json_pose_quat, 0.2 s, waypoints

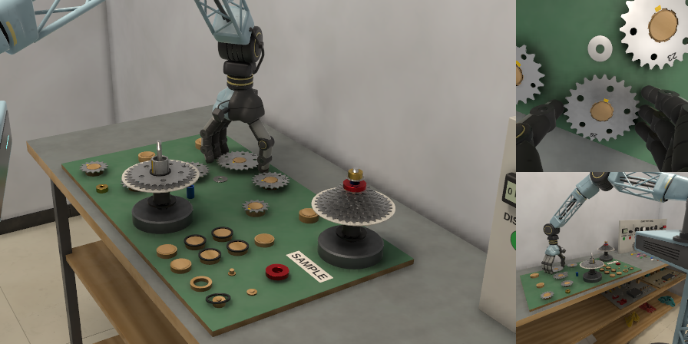R 641 589 36, -1 2 -100, -68 73 2, 109, tips 0 -68 176, 30 64 178, 0 64 178, -30 64 178. Camera 300 -976 740, 22 88 -42, 97 -24 1
{"arm": {"position": [0.641, 0.589, 0.036], "rotation": [0.002, 0.364, -0.931, -0.009], "gripper": 0.109, "thumb": [0.000, -0.068, 0.176], "index": [0.030, 0.064, 0.178], "middle": [0.000, 0.064, 0.178], "ring": [-0.030, 0.064, 0.178]}}

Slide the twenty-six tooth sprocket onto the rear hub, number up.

{"arm": {"position": [0.642, 0.589, 0.037], "gripper": 0.102, "thumb": [0.000, -0.065, 0.176], "index": [0.030, 0.059, 0.178], "middle": [0.000, 0.059, 0.178], "ring": [-0.030, 0.059, 0.178]}}
